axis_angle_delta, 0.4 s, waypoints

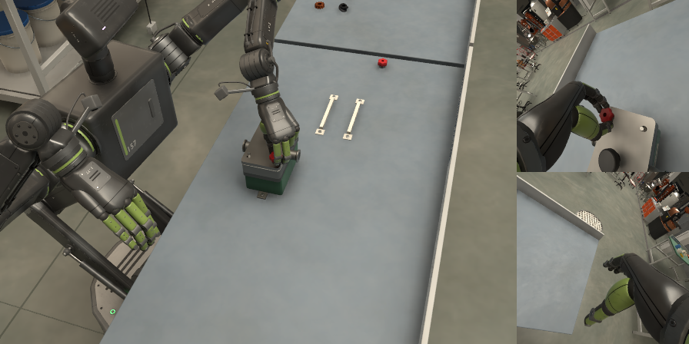R 379 -356 356, 0 0 -100, 100 0 0, 96, tips 15 -12 123, 21 106 124, 4 106 125, -13 107 122, -28 104 102. L 425 95 136, 0 2 -100, -81 58 1, 22, tips 16 -27 124, 24 -65 125, 7 -64 125, -9 -41 58, -21 -41 52. Base. Camera 915 -759 1092, -38 59 -72, 88 48 -7

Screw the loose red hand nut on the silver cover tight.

right position: 0.0 0.0 0.0; thumb: 0.0 0.0 0.0
left position: -0.2 -0.2 -0.1; rotation: 0.00 0.02 -1.00 38.2; gripper: 0.8; thumb: 0.3 -3.2 -1.3; index: -0.2 1.6 -0.5; middle: -0.1 1.6 -0.7; ring: -0.1 -0.2 -0.1; little: 0.0 0.0 0.0
base: 0.0 0.0 0.0
